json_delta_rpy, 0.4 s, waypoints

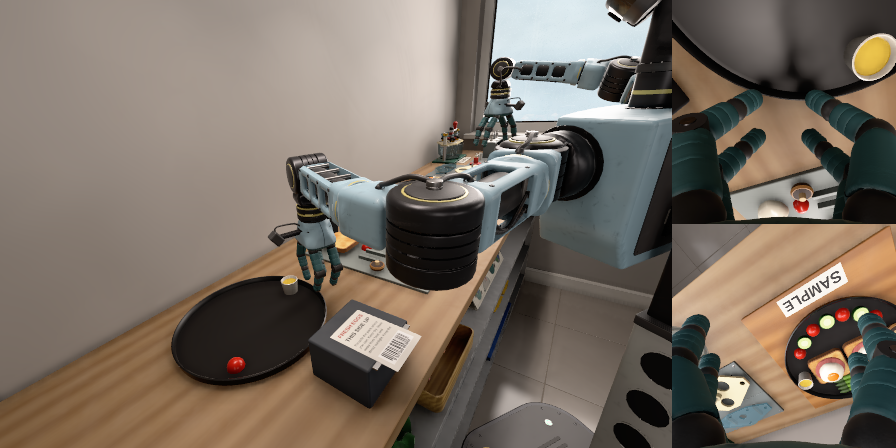R 563 -215 219, 0 0 -100, 0 100 0, 112, tips 19 -66 131, 19 66 131, -19 66 131, -19 -66 131. L 269 536 66, 0 1 -100, 99 13 0, 32, tips 19 24 131, 19 -24 131, -19 -24 131, -19 24 131. Base. Camera -271 673 418, 87 -30 -39, -35 -93 -8

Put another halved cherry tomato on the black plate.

{"right": {"position": {"x": 0.0, "y": -0.1, "z": 0.0}, "rotation": {"roll": 0.1, "pitch": 0.0, "yaw": 0.0}}, "left": {"position": {"x": 56.2, "y": -161.2, "z": -0.2}, "rotation": {"roll": -0.8, "pitch": -0.2, "yaw": -21.1}, "thumb": {"thumb_x": 0.0, "thumb_y": 0.3, "thumb_z": 0.0}, "index": {"index_x": 0.0, "index_y": -0.4, "index_z": 0.0}, "middle": {"middle_x": 0.0, "middle_y": 0.6, "middle_z": 0.1}}, "base": {"forward": -0.1, "left": -0.1, "turn_left": 0.0}}
